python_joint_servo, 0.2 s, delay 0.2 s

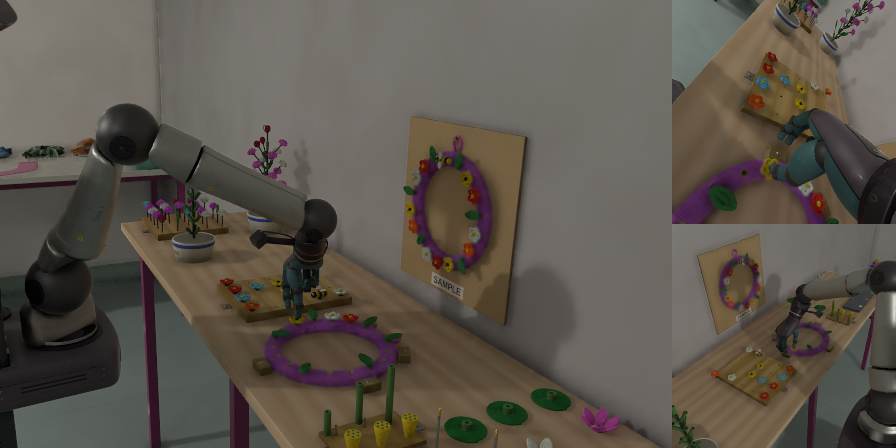R joints 58 33 37 90 17 69 -106, 478 -148 50, -1 -3 -100, 28 96 -4, 37, tips 15 20 125, 24 73 126, 6 73 125, -10 40 66, -21 40 59. Torso joints 467. Base. Camera -92 -1206 557, 51 82 -26, 85 -52 3
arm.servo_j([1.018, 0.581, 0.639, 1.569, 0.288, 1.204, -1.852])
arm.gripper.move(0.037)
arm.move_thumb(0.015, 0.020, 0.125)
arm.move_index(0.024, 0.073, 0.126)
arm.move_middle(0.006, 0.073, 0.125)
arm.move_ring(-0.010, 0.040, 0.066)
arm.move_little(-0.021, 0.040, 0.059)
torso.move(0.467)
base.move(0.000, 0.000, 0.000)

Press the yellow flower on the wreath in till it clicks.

arm.servo_j([1.055, 0.520, 0.659, 1.589, 0.349, 1.227, -1.821])
arm.gripper.move(0.036)
arm.move_thumb(0.015, 0.022, 0.125)
arm.move_index(0.024, 0.074, 0.126)
arm.move_middle(0.006, 0.074, 0.126)
